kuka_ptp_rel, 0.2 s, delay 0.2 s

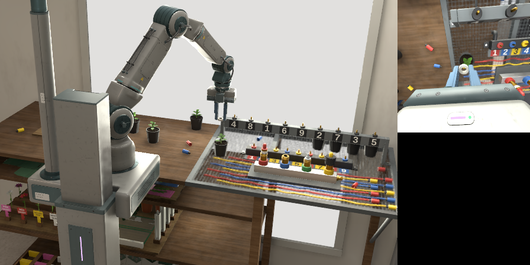R joints 33 35 4 96 -4 49 -28, 525 -267 162, 0 -1 -100, 2 -100 1, 23. Torso joints 597. Base. Camera -1425 -669 962, 89 22 -40, 26 -97 3

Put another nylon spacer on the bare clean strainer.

PTP_REL {A1 4.47, A2 1.74, A3 -0.20, A4 -3.31, A5 0.32, A6 1.28, A7 -5.00}
GRIP(17.0)
